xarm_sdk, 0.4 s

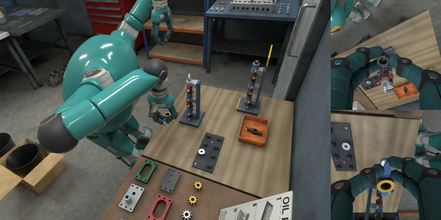R 320 -302 226, 0 13 -99, -97 23 3, 6, tips 0 -11 145, 12 11 146, -12 13 147. L 295 57 371, -2 0 -100, 76 65 -1, 7, tips 0 12 145, 12 -12 146, -12 -13 147. Base. Camera 431 -844 780, -14 72 -68, 99 9 -10
right.set_servo_cartesian([320.0, -301.9, 225.5, 178.1, 7.4, -103.3])
right.set_gripper_position(38)
right.move_thumb(0.0, -10.7, 144.7)
right.move_index(11.5, 10.9, 145.9)
right.move_middle(-11.5, 13.1, 146.9)
left.set_servo_cartesian([294.9, 57.4, 370.7, -179.3, -0.8, 130.4])
left.set_gripper_position(48)
left.move_thumb(0.0, 11.7, 144.9)
left.move_index(11.5, -11.7, 145.9)
left.move_middle(-11.5, -13.4, 147.1)
base.move(0.0, 0.0, 0.0)

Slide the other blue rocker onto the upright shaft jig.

right.set_servo_cartesian([320.1, -299.8, 284.2, 178.0, 7.4, -103.3])
right.set_gripper_position(0)
right.move_thumb(0.0, 13.8, 130.3)
right.move_index(11.5, -7.5, 137.3)
right.move_middle(-11.5, -9.9, 135.9)
left.set_servo_cartesian([294.8, 57.3, 370.8, -179.3, -0.8, 130.4])
left.set_gripper_position(0)
left.move_thumb(0.0, 5.4, 142.2)
left.move_index(11.5, -7.5, 144.1)
left.move_middle(-11.5, -7.7, 145.2)
